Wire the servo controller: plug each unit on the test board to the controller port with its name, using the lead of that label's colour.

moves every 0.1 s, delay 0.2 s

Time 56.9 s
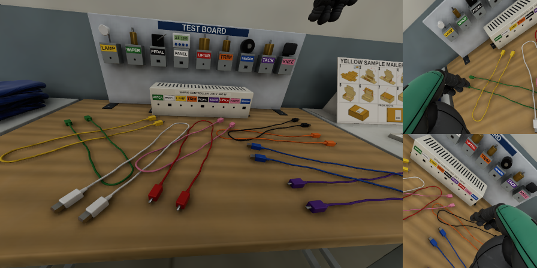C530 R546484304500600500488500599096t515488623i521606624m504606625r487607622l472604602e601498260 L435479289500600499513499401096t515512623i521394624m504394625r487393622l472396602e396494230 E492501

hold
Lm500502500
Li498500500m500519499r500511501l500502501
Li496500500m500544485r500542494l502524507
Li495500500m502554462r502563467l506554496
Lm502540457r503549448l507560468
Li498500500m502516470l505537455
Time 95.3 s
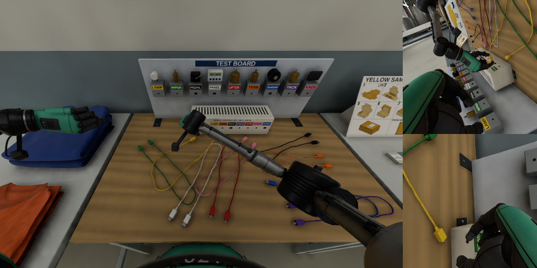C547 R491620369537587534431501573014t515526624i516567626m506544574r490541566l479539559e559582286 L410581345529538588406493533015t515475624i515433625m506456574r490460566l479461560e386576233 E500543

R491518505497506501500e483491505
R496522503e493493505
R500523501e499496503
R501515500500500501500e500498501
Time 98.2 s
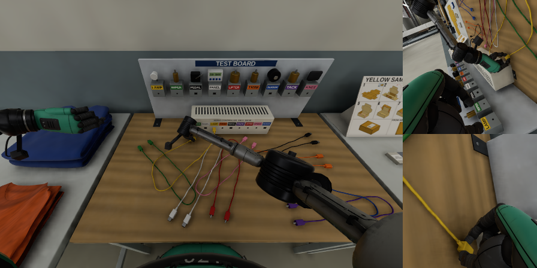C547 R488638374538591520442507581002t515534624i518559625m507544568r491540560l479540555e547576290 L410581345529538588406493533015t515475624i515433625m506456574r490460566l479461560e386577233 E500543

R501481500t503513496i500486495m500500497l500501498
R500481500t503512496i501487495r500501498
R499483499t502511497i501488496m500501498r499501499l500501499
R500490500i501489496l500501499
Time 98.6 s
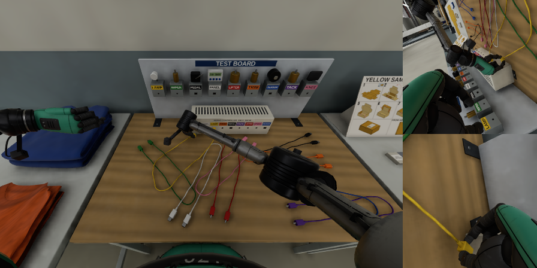C547 R488631374537591520442506581003t515534624i516560625m507544564r490541557l479541552e549575291 L410581345529538588406493533015t515475624i515433625m506456574r490460566l479461560e385576233 E500543

Rt501511497r500501499
R501499500r500502499
Rt501510497
Ri501490497
R499500500500499500500t502514496i502487496m500500501
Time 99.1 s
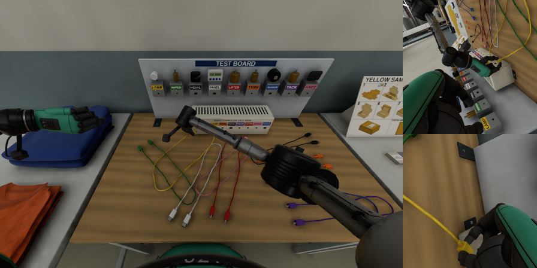C547 R488627374537591520442507581004t516533624i516559625m507545563r490543556l478542551e550574292 L410581345529538588406493533015t515475624i515433625m506456574r490460566l479461560e386577233 E500543

R492497500500493500500t503524490i504477490r500499501l500500501
R484494501500487500500t504533484i507468483
R480493501500483500500i505467482
R478493501500482500500t505532484i504466481m500500499r500501499l500500499
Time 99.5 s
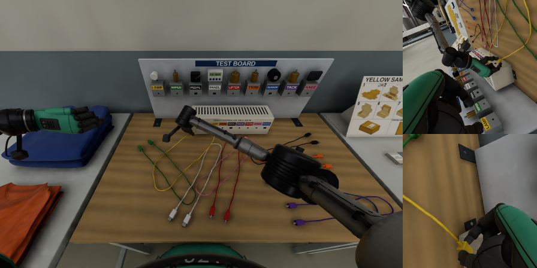C547 R486627374537591521438507578003t516534624i517560625m507545563r490543556l478542551e550573292 L410581345529538588406493533015t515475624i515433625m506456574r490460566l479461560e385577233 E500543

R478492501500482500500i506466482
R478492501500482500500e494488506
R479494501500481500500e495484508
R481496502500482501500e493484507
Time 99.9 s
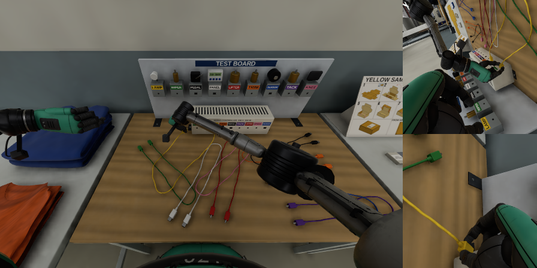C547 R477624375531590530420507560002t514535623i516559625m507545563r490543556l478542551e546571293 L410581345529538588406493533015t515475624i515433625m506456574r490460566l479461560e386576233 E500543

R484504502500486501500e490488503
R488513500500490500500e486493500
R493522500500495500500e487498498
R498525500e488500497
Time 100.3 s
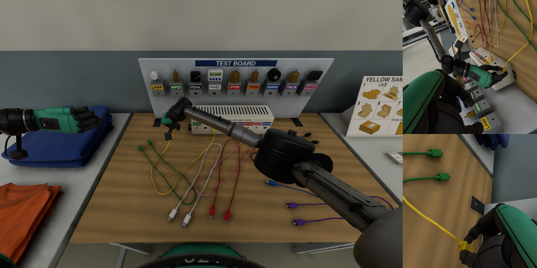C547 R468623376522590537408507538002t514536623i516560625m507545563r490543556l478542551e543564296 L410581345529538588406493533015t515475624i515433625m506456574r490460566l479461560e385576233 E500543

R502523502e489501496
R502518503t507532485e486501495
R502517504e483503494
R501515505
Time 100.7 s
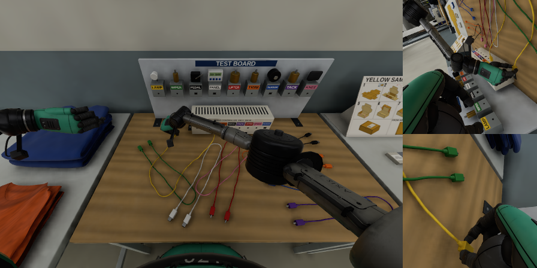C547 R467633376521590538406507534002t514536623i516560625m507545563r490543556l478542551e537564295 L410581345529538588406493533015t515475624i515433625m506456574r490460566l479461560e386576233 E500543

R501514504
R501513502
R503512499
Rt503535483
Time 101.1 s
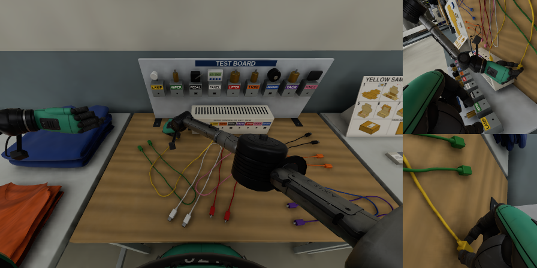C547 R467638378520590538406507534003t516534624i516558625m507545563r490543556l478542551e528564291 L410581345529538588406493533015t515475624i515433625m506456574r490460566l479461560e385576233 E500543

hold
hold
R504511499t503527489i505475488
Rt501510497i502491497
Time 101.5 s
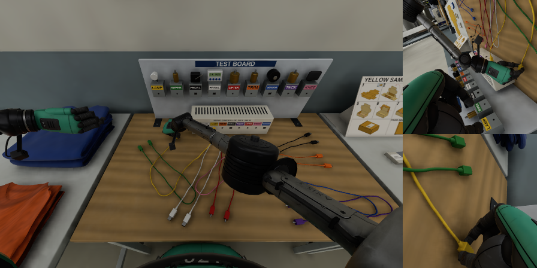C547 R466639379520590539406506534003t516533624i516557625m507545562r490543556l478542551e524563291 L410581345529537588406493533015t515475624i515433625m506456574r490460566l479461560e385577234 E500543

Rt500499500i500501500
Rt500499500
Rt500499500i499503501
Ri499505501
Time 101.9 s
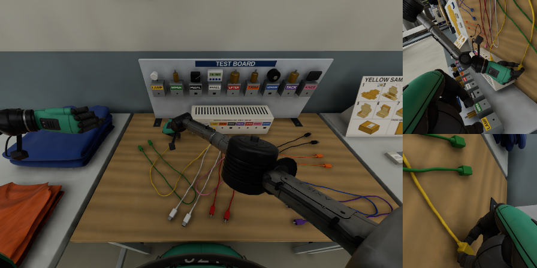C547 R466639379520590539406506534006t515530625i516557624m507545562r490543556l478542551e524563290 L410581345529537588406493533015t515475624i515433625m506456574r490460566l479461560e385577234 E500543

Rt500497499i499510501m500500502r500499501l500499501
Rt500491499i499518501r500500503
Rt500488499i499524502m500499507r500499505l501498505
Rt500492500i499526503m500497506r500497505l501499504
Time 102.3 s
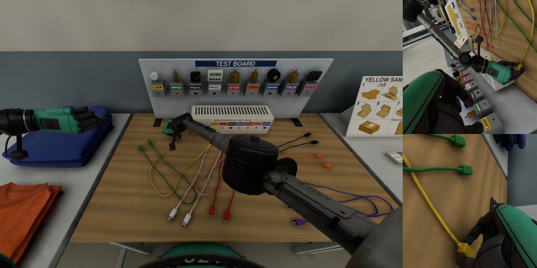C547 R466639379520590539406506534009t515527624i516558623m507545564r490543556l477541551e524563290 L410581345529537588406493533015t515475624i515433625m506456574r490460566l479461560e385577233 E500543

Rt500497501i499527504m500499506r500498505
Rt500501501i499529504m499500505r500499504l501499503
R500508499i499530503
R500503498498500499500i499531502r500500502l501499502
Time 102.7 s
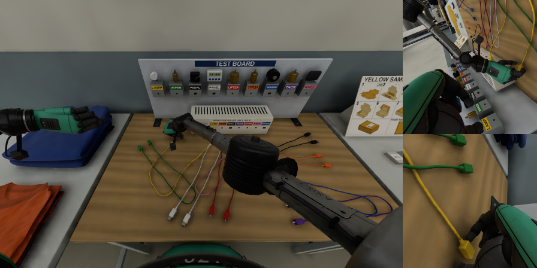C547 R467639379520590539406506534021t515518624i516564622m507543571r490540563l478540556e524563291 L410581345529537588406493533015t515475624i515433625m506456574r490460566l479461560e385577234 E500543

R500498496i500529501r500500502l500500502
R501491494498500499500m500500501
R500485493498500499500i502504500
R501487495i500484501
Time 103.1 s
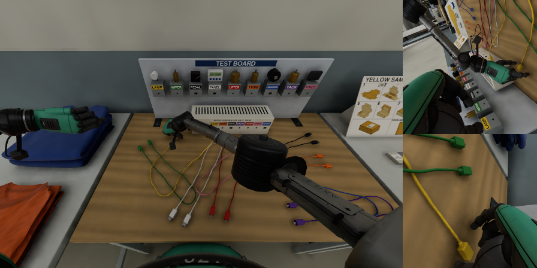C547 R467638378520590538406507534035t515519625i514595625m506543574r490540566l479538559e529564291 L410581344529538588406493533015t515475624i515433625m506456574r490460566l479461560e386576233 E500543

Ri500479501
Ri500483500
Ri500492500
hold
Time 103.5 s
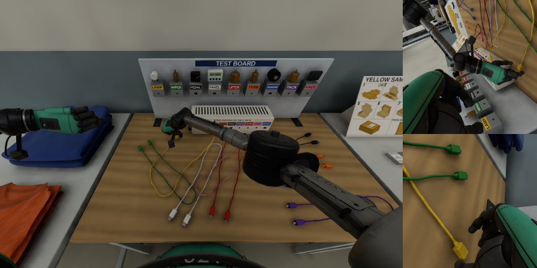C547 R467634376521591537406508534027t515519625i515579626m506543574r490540566l479539559e536564294 L410581345529538588406493533015t515475624i515433625m506456574r490460566l479461560e385576233 E500543

R500499499
R500489499
R501477499
R500467495
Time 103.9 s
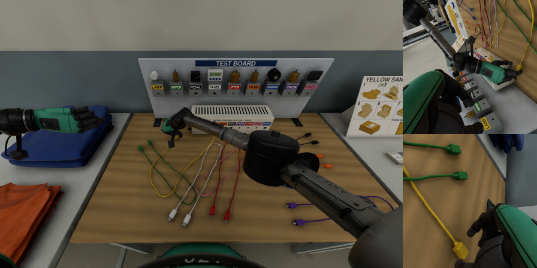C547 R467634376521591536406508534025t515519625i515575626m506543574r490540566l479539559e536564294 L410581345529538588406493533015t515475624i515433625m506456574r490460566l479461560e386576233 E500543

R501462490
R501465480
R500473471e529492506
R500482470
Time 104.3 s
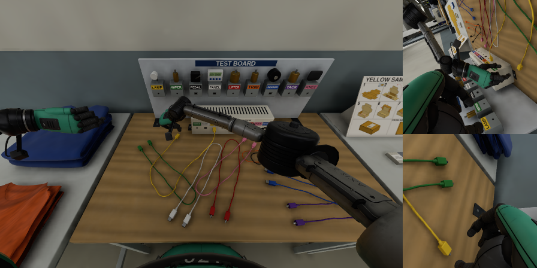C547 R467619373520591537406507534025t515519625i515575626m506543574r490540566l479539559e544561298 L410581345529538588406493534015t515475624i515433625m506456574r490460566l479461560e386576233 E500543

R501488476
R500494486
R500498495
hold
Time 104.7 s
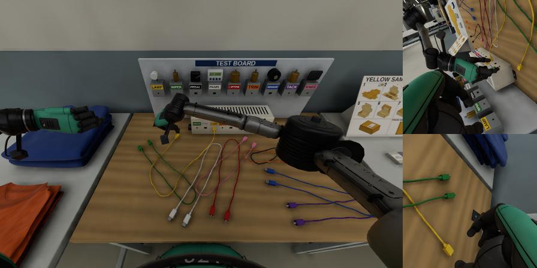C547 R467612362520591537406507534025t515519625i515575626m506543574r490540566l479539559e555558300 L410581345529538588406493534015t515475624i515433625m506456574r490460566l479461560e385576233 E500543

hold
B499499501
B497495503
B493488506
B489479509
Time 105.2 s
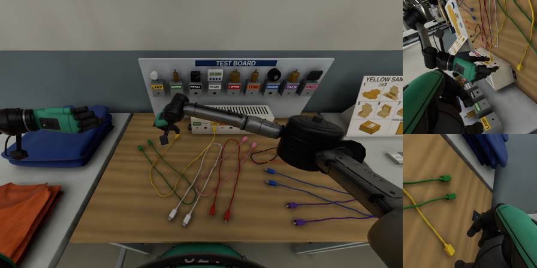C547 R467612361520591536406508534025t515519625i515575626m506543574r490540566l479539559e556558299 L410581344529538588406493533015t515475624i515433625m506456574r490460566l479461560e386576233 E500543

B485472512
B481466515
B478461518
B476457520
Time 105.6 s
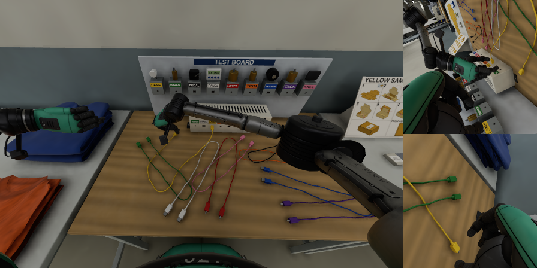C547 R468612361521591536406508534025t515519625i515575626m506543574r490540566l479539559e558558298 L410581344529538588406494534015t515475624i515433625m506456574r490460566l479461560e388576231 E500543

B475454521
B474452522
B474451523
B474451522
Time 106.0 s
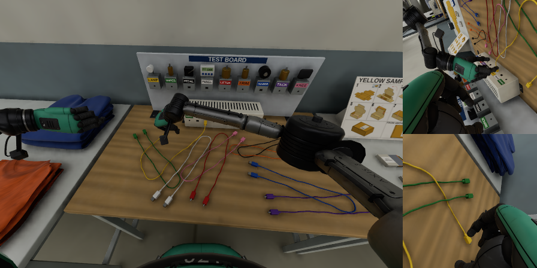C547 R467612361521591536406508534025t515519625i515575626m506543574r490540566l479539559e556558300 L410581345529538588406493534015t515475624i515433625m506456574r490460566l479461560e386576233 E500543

B475453521
B476456520
B478461519
B481466516
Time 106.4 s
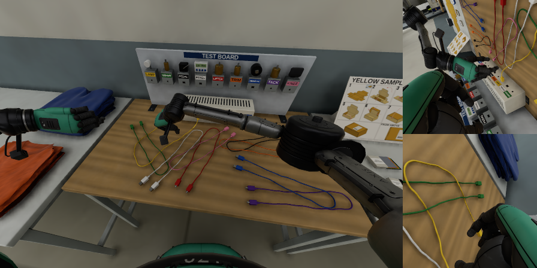C547 R467611361520591536406508534025t515519625i515575626m506543574r490540566l479539559e555558300 L410581345529538588406493533015t515475624i515433625m506456574r490460566l479461560e385576233 E500543

B485472513
B488479510
B492486506
hold
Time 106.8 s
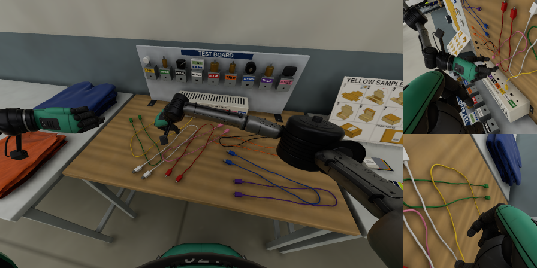C547 R467611361520591537406507534025t515519625i515575626m506543574r490540566l479539559e555558300 L410581345529537588406493533015t515475624i515433625m506456574r490460566l479461560e385576233 E500543

hold
hold
hold
hold
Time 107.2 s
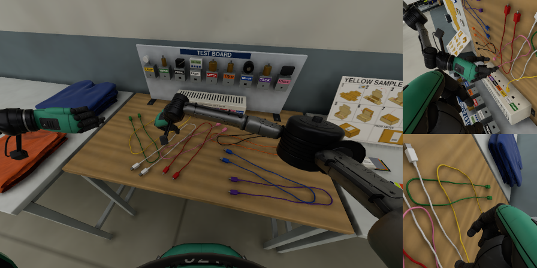C547 R467611361520591537406507534025t515519625i515575626m506543574r490540566l479539559e555558300 L410581345529538588406493533015t515475624i515433625m506456574r490460566l479461560e385576233 E500543

hold
hold
hold
hold
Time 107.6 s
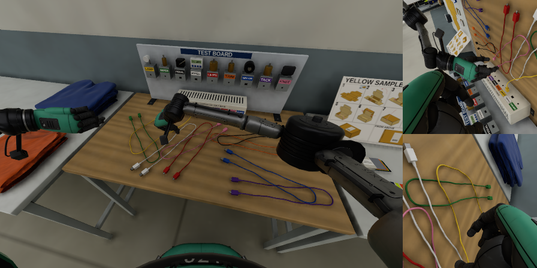C547 R467611361520591536406508534025t515519625i515575626m506543574r490540566l479539559e555558300 L410581345529538588406493534015t515475624i515433625m506456574r490460566l479461560e385576233 E500543

Le497495498
Le489483495
Le483473493
Le483470493
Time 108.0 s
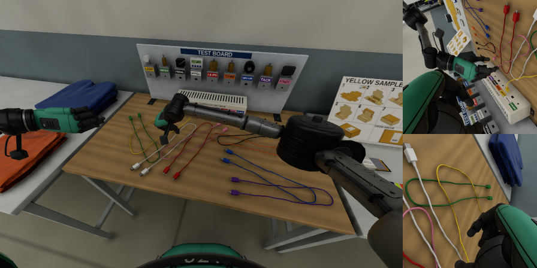C547 R467612361520591536406508534025t515519625i515575626m506543574r490540566l479539559e555558299 L410581345529538588406493533015t515475624i515433625m506456574r490460566l479461560e385576232 E500543

Le485469495
Le487469497
Le489469498
Re499509497 Le493478500
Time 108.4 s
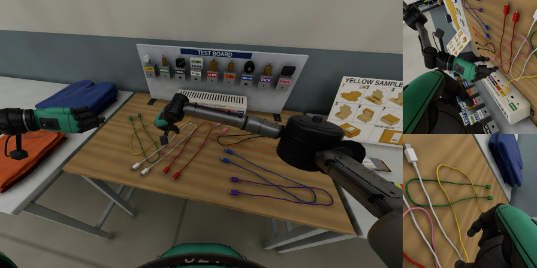C547 R467612361520591536406508534025t515519625i515575626m506543574r490540566l479539559e555558299 L410581345529538588406493533015t515475624i515433625m506456574r490460566l479461560e378563230 E500543

Re496522492
R499500499e493529488
Re490529486
Re488527484
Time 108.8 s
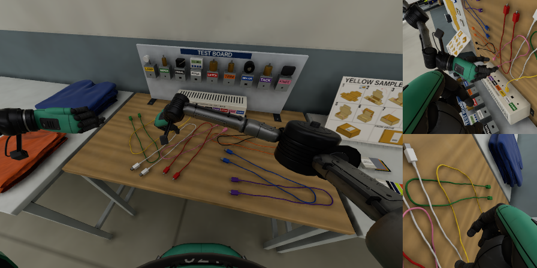C547 R467612361520591536406508534025t515519625i515575626m506543574r490540566l479539559e555563298 L410581345529538588406493533015t515475624i515433625m506456574r490460566l479461560e375554229 E500543

Re486525483
Re484523483
R500500500e482522482
R500499500e481520481
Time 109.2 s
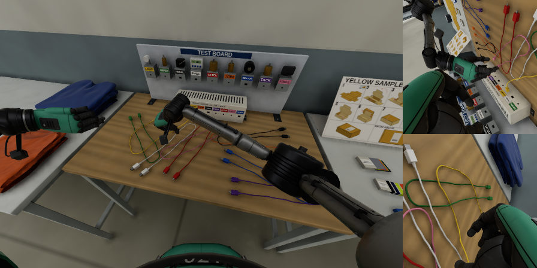C547 R467611361520591536406508534025t515519625i515575626m506543574r490540566l479539559e550574291 L410581345529538588406493534015t515475624i515433625m506456574r490460566l479461560e375554229 E500543

R511497498502498500500e500516486 L502501499500496500500
R525495496505496501500 L504504499501491499500e506517487
R539492494507493501500e537517487 L506507498501487499500e509525482
R547490492508492502500e544518484 L507507497501484498500
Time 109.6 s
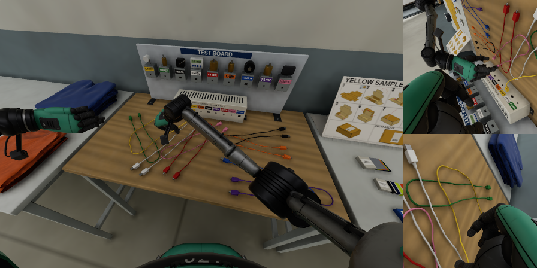C547 R469611361520591537406507533025t515519625i515575626m506543574r490540566l479539559e545583284 L410581344527538589405493531015t515475624i515433625m506456574r490460566l479461560e375555228 E500543

R551490492508491502500e549514482 L507508497501482498500
R552490492508491501500 L507509498502481498500
R552489492509491501500 L506509498502481498500
R552490492509491502500 L506509498501482498500
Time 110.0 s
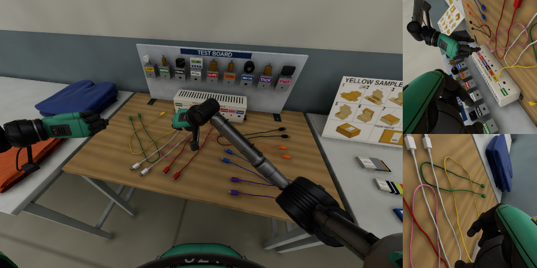C547 R487607358513586549403501522025t515519625i515575626m506543574r490540566l479539559e563590278 L412585344507536593401495509015t515475624i515433625m506456574r490460566l479461560e378562220 E500543

R542492494507493502500 L505506498501485498500
R527494496504495501500 L505504499501490499500
R518496498502497500500 L502504500500493499500e494484503
R516497498502497500500 L501504500500494499500e497494502
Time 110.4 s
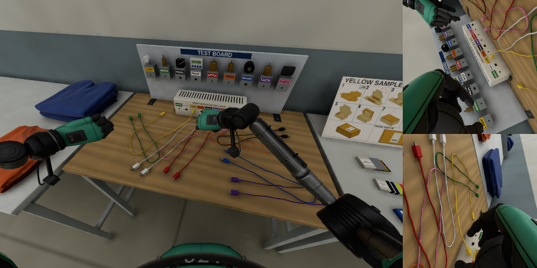C547 R508603356504579561401497510025t515519625i515575626m506543574r490540566l479539559e584590268 L413589343483534592402498483015t515475624i515433625m506456574r490460566l479461560e377557216 E500543

R516497498503497500500 L501502498500495499500e502505497
R517496497503497501500 L503501498500495499500
R526495496504496501500 L504503499500491499500e522551488
R539493494506494501500 L506507500501486498500e538570488
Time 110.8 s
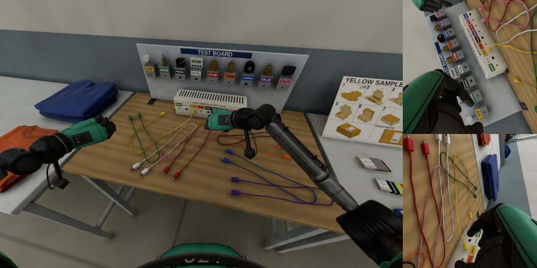C547 R516601355501576565400497505025t515519625i515575626m506543574r490540566l479539559e591589264 L414590343475534591404499474015t515475624i515433625m506456574r490460566l479461560e376554216 E500543

R549491493508492501500 L507508500501483497500e553576491
R553490493510492500500 L508508500501482497500e562569495
R553490493510492499500 L508508500500481498500
R552490493510492499500e526479469 L507508500500481497500
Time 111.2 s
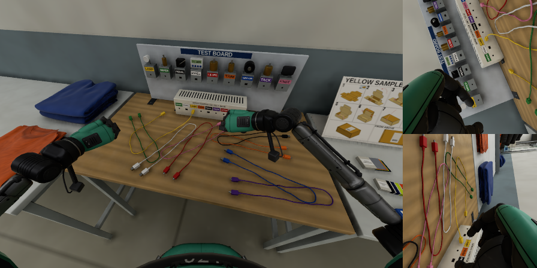C547 R528598353495571570400495498025t515519625i515575626m506543574r490540566l479539559e604583256 L415592342462535586409502459015t515475624i515433625m506456574r490460566l479461560e392580211 E500543

R552490493510492499500e519484469 L506509499500482497500
R552490493510492499500e512490472 L506509499500482497500
R552491493510492499500 L506509500500481497500e555517508
R553491493510492499500 L506509500500481497500e543510510
